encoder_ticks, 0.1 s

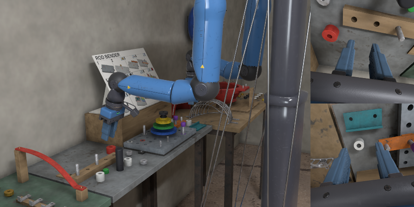R joints 10 -3 106 0 -104 -16, 413 -272 137, 0 0 -100, -11 99 0, 46. L joints 15 -5 103 3 -81 -9, 456 303 111, 29 2 -96, -11 99 -1, 28. Torso joints 823. Base. Camera -472 1233 546, 58 -78 -23, -80 -59 -2
2157,2019,3253,2047,869,1870,46,2217,1987,3215,2084,1129,1948,28,823,0,0,2048

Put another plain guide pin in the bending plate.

2156,2019,3253,2047,869,1871,46,2317,1999,3200,2110,1135,1846,28,822,0,0,2048
